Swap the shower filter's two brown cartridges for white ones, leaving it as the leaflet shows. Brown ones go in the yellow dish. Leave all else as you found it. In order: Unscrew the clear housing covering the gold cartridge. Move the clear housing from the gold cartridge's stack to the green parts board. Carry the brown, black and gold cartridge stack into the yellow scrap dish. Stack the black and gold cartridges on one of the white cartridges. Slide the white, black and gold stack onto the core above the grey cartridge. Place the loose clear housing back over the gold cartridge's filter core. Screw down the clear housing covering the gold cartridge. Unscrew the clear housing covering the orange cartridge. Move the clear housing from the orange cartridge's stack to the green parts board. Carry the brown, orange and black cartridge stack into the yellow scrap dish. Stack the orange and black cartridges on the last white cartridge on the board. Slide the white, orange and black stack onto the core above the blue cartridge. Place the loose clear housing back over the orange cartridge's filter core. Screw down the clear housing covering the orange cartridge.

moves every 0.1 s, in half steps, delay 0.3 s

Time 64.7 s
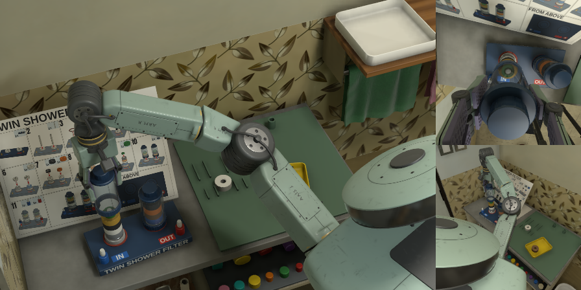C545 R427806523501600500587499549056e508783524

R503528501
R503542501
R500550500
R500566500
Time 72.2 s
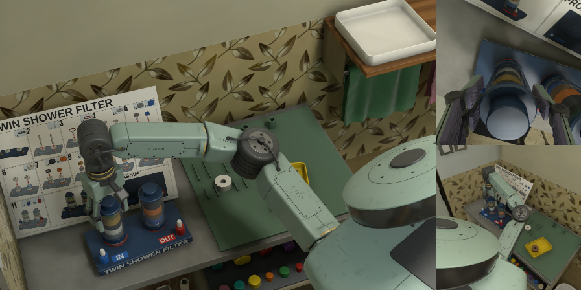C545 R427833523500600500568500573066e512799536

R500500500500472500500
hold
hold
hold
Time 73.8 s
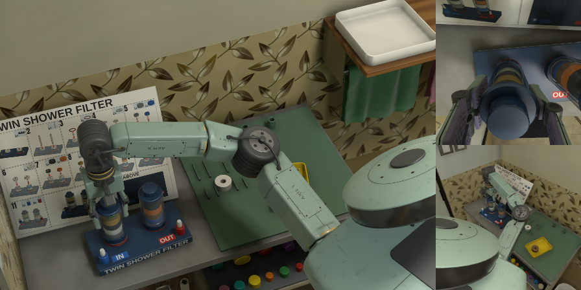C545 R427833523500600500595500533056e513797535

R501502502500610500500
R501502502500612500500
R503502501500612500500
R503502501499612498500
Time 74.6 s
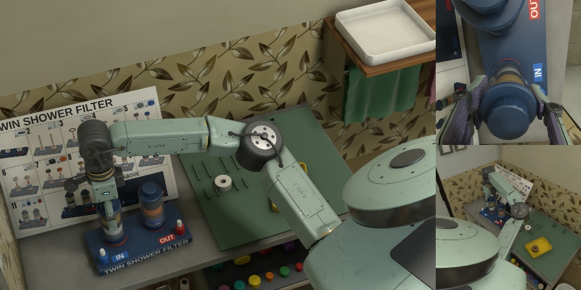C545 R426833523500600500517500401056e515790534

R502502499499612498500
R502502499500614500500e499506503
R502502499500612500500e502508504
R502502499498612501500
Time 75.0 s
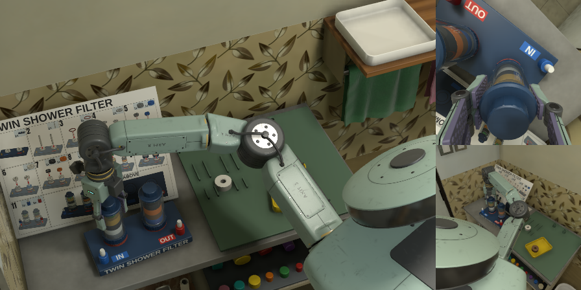C545 R426833523500600500441500420056e515787533

R502502499498612501500e503500501
R502502499498614501500e502506504
R502502499498612501500
R501502497500614500500
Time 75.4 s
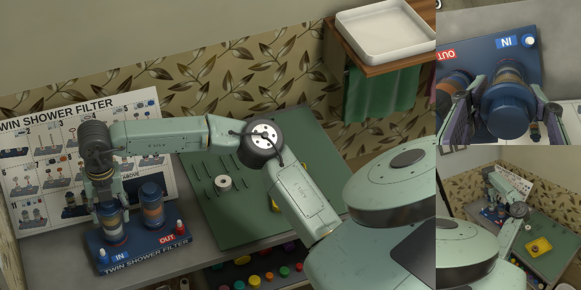C545 R426833523500600500401500489056e515788533

R501502497500606500500
R501502497500580500500
R500502500500546500510
R500502500500522500500
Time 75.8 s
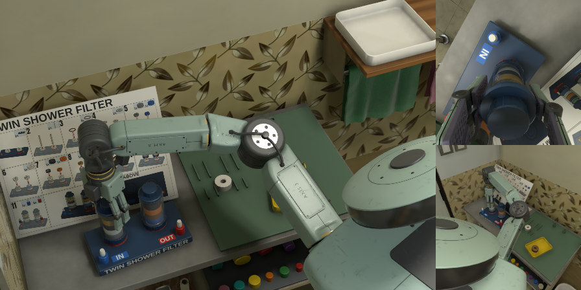C545 R427834523500600500424500565056e515786532

hold
hold
R499498498500500500500
hold
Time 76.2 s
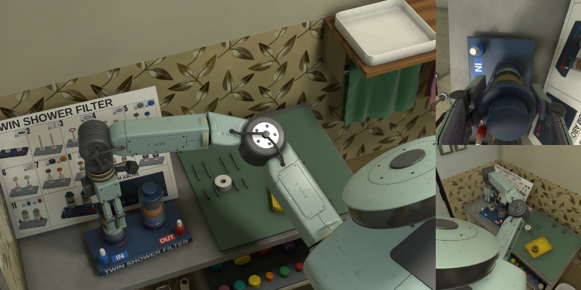C545 R427834523500600500456500590064e516784531

hold
R500500500500454500500
R500500500500408500500
R501502502500388500500
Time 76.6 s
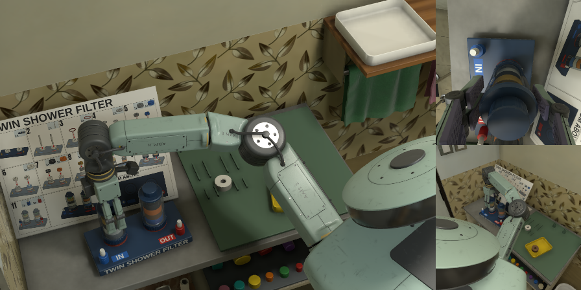C545 R427834523500600500457500590066e516784531

R500500500500386500500
R500500500500386500500
R500500500500384500500
R500502500500386500500
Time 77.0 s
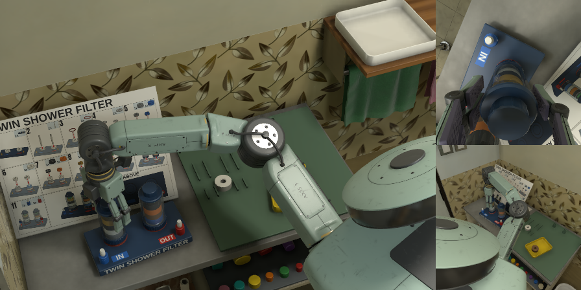C545 R427834523500600500417500556066e515787532

R500500500500384500500
R499500498500388500500
R500500500500386500500
R500502500500386500500
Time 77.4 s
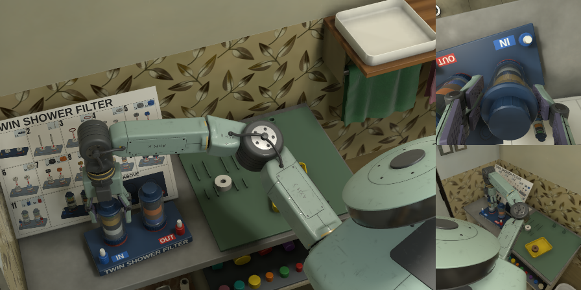C545 R427834523500600500403500476066e514791534

R500500500500386500500
R500500500500386500500
R500500500500384500500
R500500500500386500500
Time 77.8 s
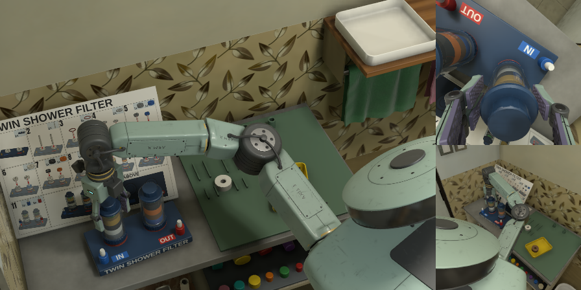C545 R427834523500600500451500413066e513795535

R500500500500384500500
R500500500500386500500
R500500500500386500500
R500500500500386500500e502494499
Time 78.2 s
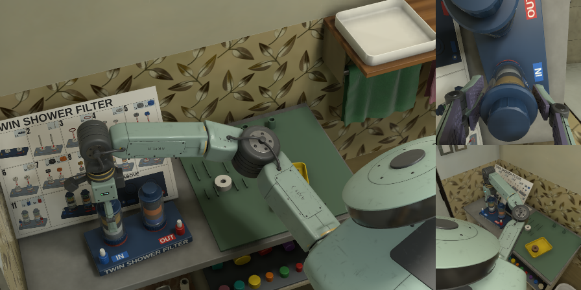C545 R427834523500600500532500405066e513797535

R500500500500386500500
R500500500500388500500
R500500500500388500500
R500500500502388499500e502496499
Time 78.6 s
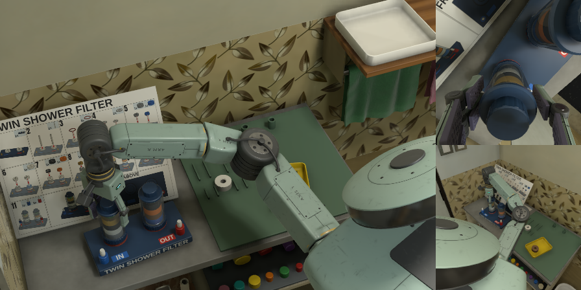C545 R427834523500600500587500451066e512799536

R500500500502386499500e505486497
R500500500500386500500
R500500500500384500500
R500500500500386500500
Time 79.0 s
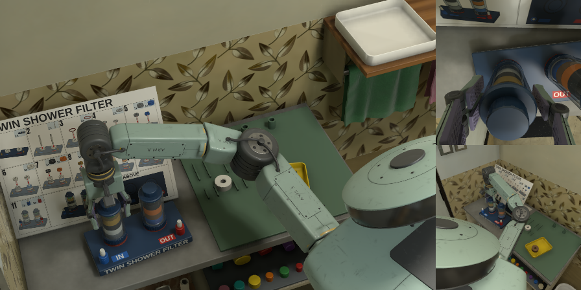C545 R427834523500600500592500540066e512799536

R500500500500394500481
R500500500500430500500
R500500500500472500500
R500500500
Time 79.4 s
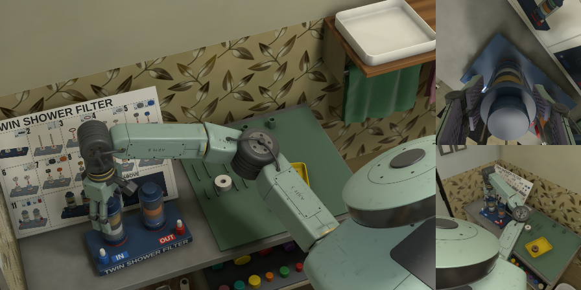C545 R427834523500600500533500594066e512799536

hold
hold
R500500500500546500500
R500500500500592500500
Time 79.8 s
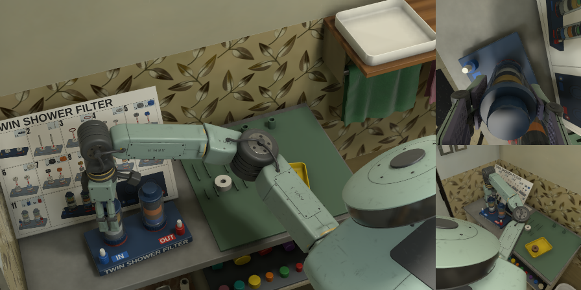C545 R427834523500600500501500600057e512800536

R500500500500610500500
R500500500500610500500
R500500500500612500500
R500500500500612500500
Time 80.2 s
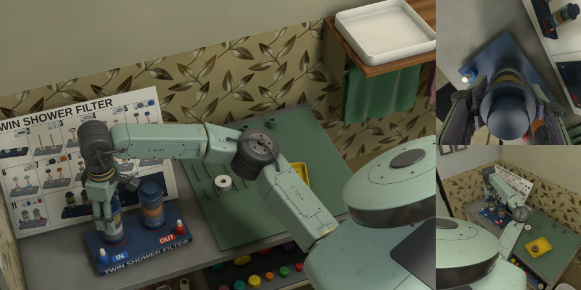C545 R427834523500600500533500594057e512799536

R500500500500610500500
R500500500500614500500
R501500502500614500500
R501502502500612500500
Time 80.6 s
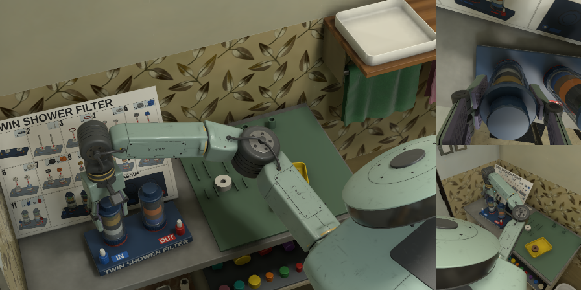C545 R427834523500600500591500542057e513797536

R501502502500614500500
R501502502500612500500
R501502502500610500500
R503502501500610500500
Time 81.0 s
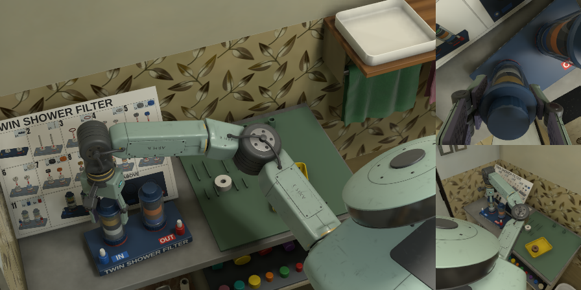C545 R427834523500600500596500472057e514794535

R503502501500612500500
R503502501499614498500
R503502501499612498500
R503502501499614498500e500500500
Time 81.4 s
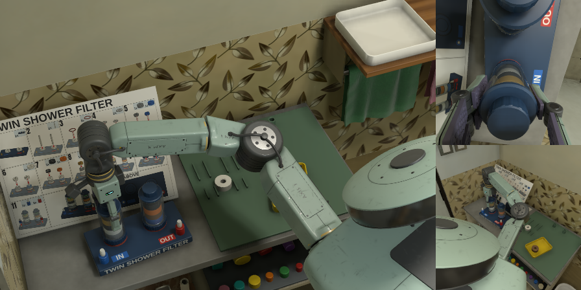C545 R426834523500600500537500407057e515791534

R502502499499612498500
R502502499500610500500e499506503
R502502499500614500500e502506504
R502502499500614500500
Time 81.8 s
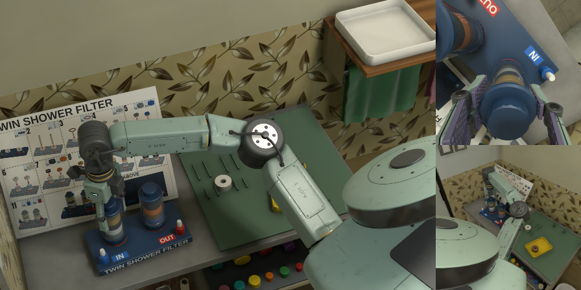C545 R426834523500600500456500410057e515788533

R502502499498612501500e501500502
R502502499498612501500e500506504
R502502499498612501500
R502502499498612501500e503500501
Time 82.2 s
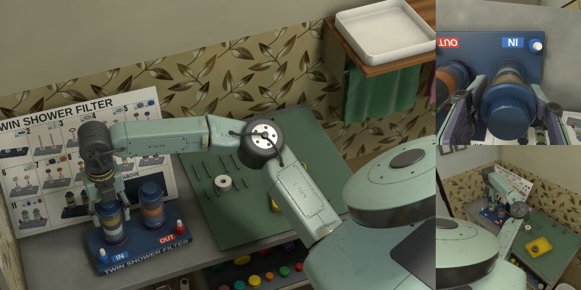C545 R426834523500600500405500469057e515788533

R502502499500612500500e499506503
R502502499500606500500
R502500499500576500500
R500500500500546500510
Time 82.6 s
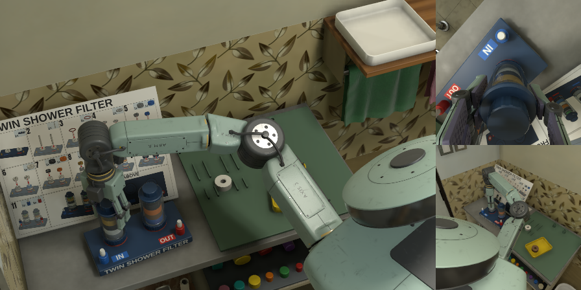C545 R427834523500600500413500549056e515788533

R500500500500522500500
R500500500500508500500
hold
hold
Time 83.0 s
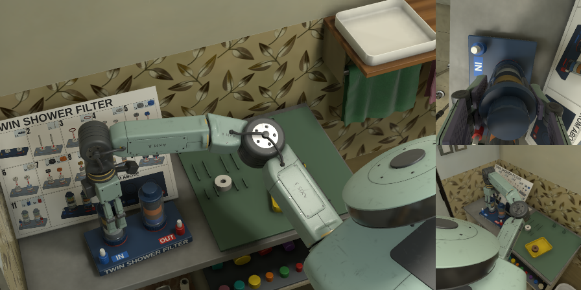C545 R427834523500600500453500588057e516787532

hold
hold
R499500498500454500500
R500500500500408500500
R500500500500386500500
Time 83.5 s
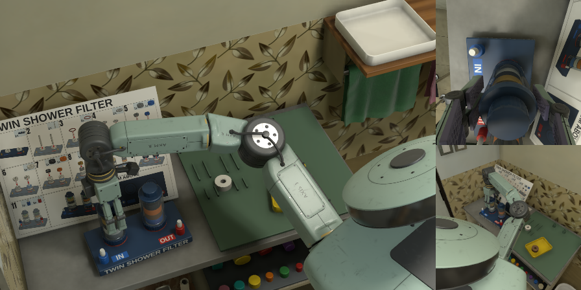C545 R427834523500600500457500590067e516787532

R500502500500386500500
R500500500500384500500
R500500500500384500500
R500500500500388500500
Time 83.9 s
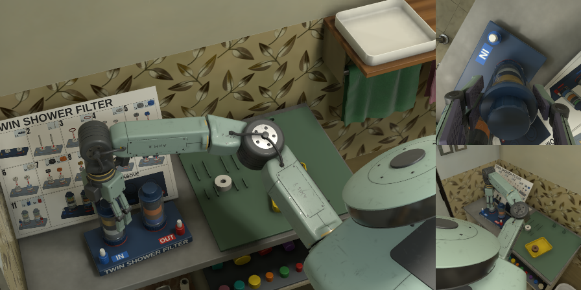C545 R427834523500600500412500547067e515789533

R499500498500386500500
R500502500500386500500
R500500500500388500500
R500500500500386500500
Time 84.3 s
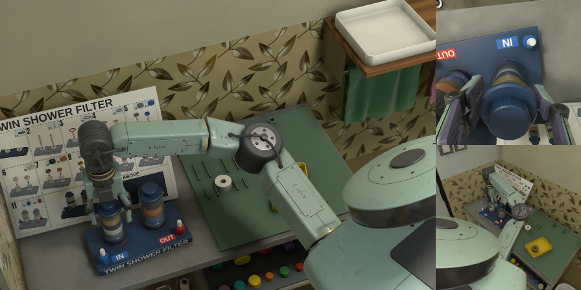C545 R427834523500600499406500466067e514793535

R500500500500386500500
R500500500500386500500
R500502500500384500500
R500500500500384500500
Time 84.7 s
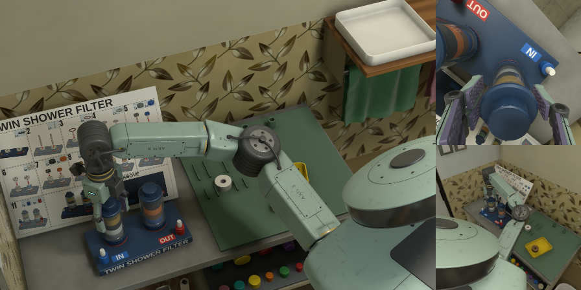C545 R427834523500600499461500408067e513796535

R500500500500386500500
R500500500500386500500e502494499
R500500500500394500481
R502500499500430500500
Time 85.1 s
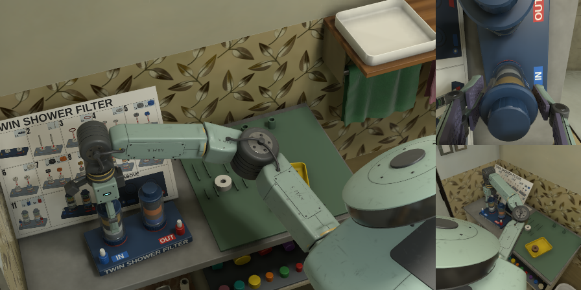C545 R427834523500600500542500409067e512799536

R500500500500472500500
hold
R500500500500500500500
hold
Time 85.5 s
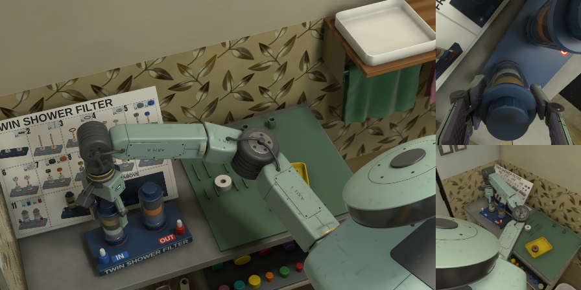C545 R427834523500600500587500451057e512799536

hold
R500500500500540500500
R500500500500582500500
R500500500500600500500
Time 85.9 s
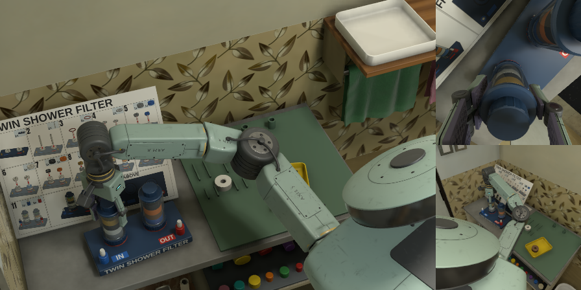C545 R427834523500600500587500451057e512799536

R500500500500600500500
R500502500500600500500
R500502500500600500500
R500502500500600500500
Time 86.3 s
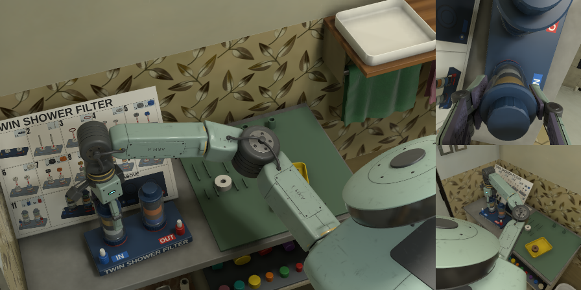C545 R427834523500600500549500413056e513797536

R500502500500598500500
R500502500500600500500
R500502500500600500500
R500502500500602500500
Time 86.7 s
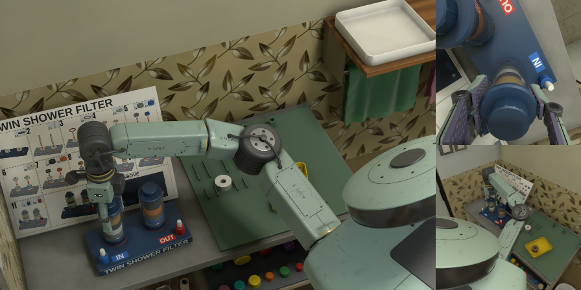C545 R427835523500600500478500402056e514794535

R500502500500598500500
R500502500500600500500
R502502499500598500500
R502502499500590500500
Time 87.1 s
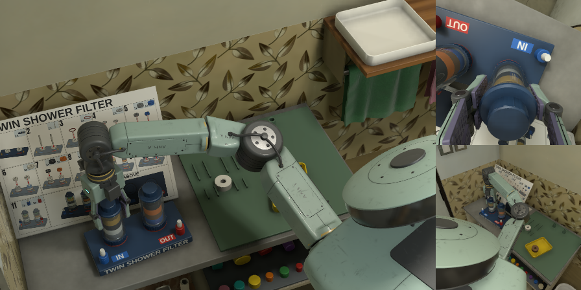C545 R427835523500600500419500442056e514791534

R502502499500580500500e503500501
R502500499500558500500e501514506
R502500499500538500500
R501500497500524500500
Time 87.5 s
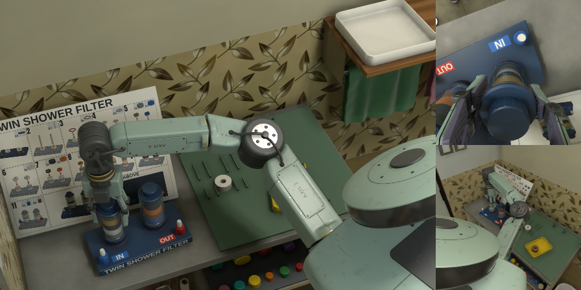C545 R426835523500600500400500506056e515788533

hold
hold
hold
R501500497498504501517
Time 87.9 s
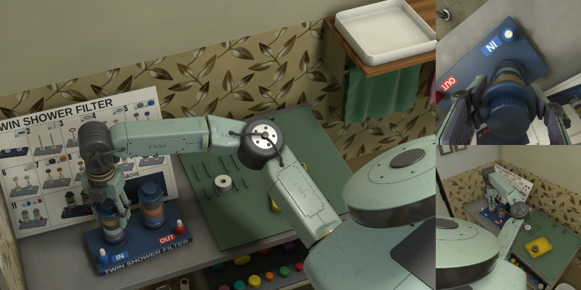C545 R427835523500600500403500526057e515789533

hold
hold
R500500500500502500500
hold
hold
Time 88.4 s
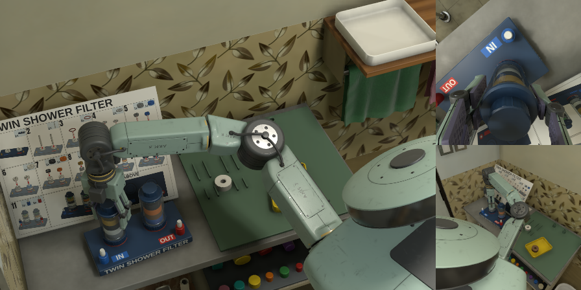C545 R427835523500600500404500528062e515789533

hold
hold
R500486500500502500500
R500468500500506500500
R500440500500512500500
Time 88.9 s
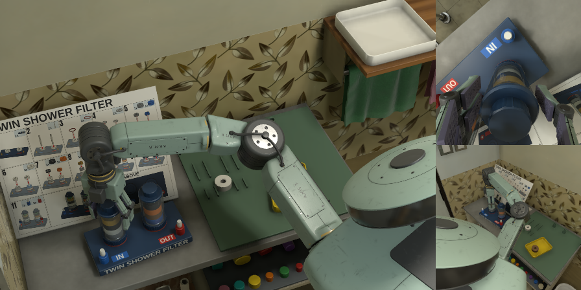C545 R427835523500600500404500529074e515789533

R500422500500516500500
R500416500500518500500
R502428499500516500500
R511454504500514500500
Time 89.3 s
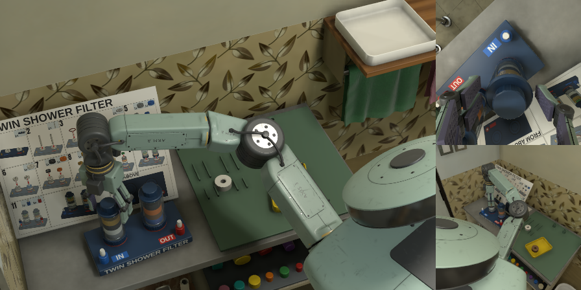C545 R427826523500600500406500535074e515786532

R526482512500512500500
R549502525500514500500e548498532
R571508533500518500500e566514551
R582508539500520500500e577514552
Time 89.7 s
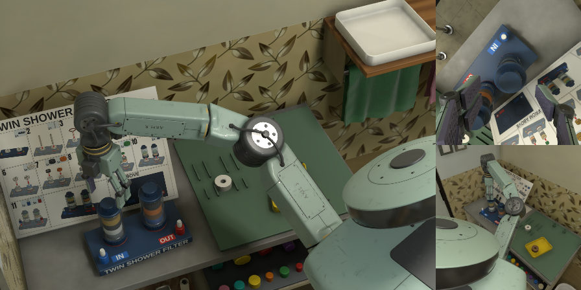C545 R428813523500600500411500545074e514780527

R582506539499520498500e579508542
R562504528499514498500e560498525
R542504518499510498500
R519502509
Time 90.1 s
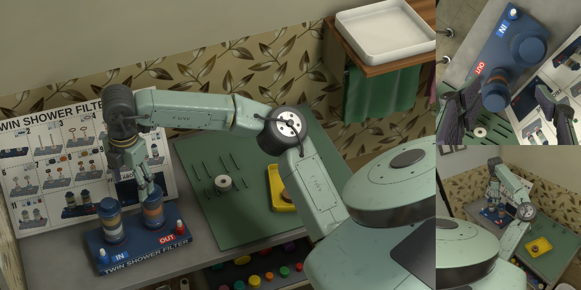C545 R443815531499600500417499556074e527781535

hold
hold
hold
R499518498
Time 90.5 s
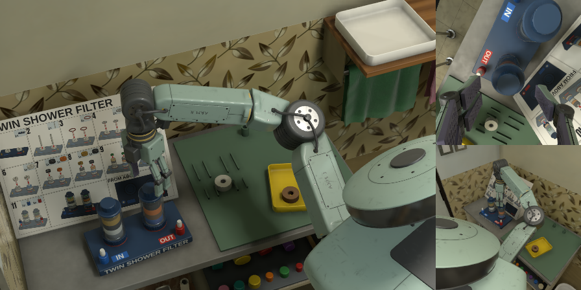C545 R450815534499600500421499561074e537781539

R499540498
R500568500
R500582500
R500576500
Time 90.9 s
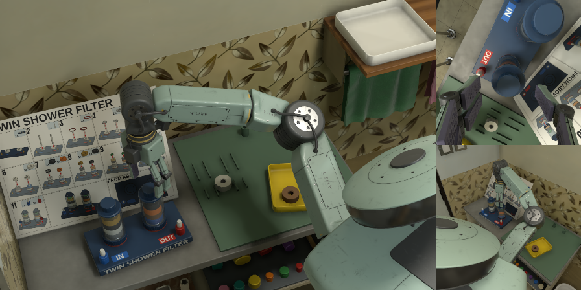C545 R450817534500600500421500561074e537781539

R500552500
R502526499
R500508500
hold
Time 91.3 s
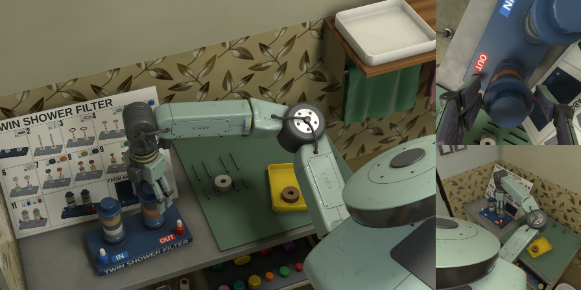C545 R450833534500600500421500561074e538787543

R500500500500500500474
hold
hold
hold
hold
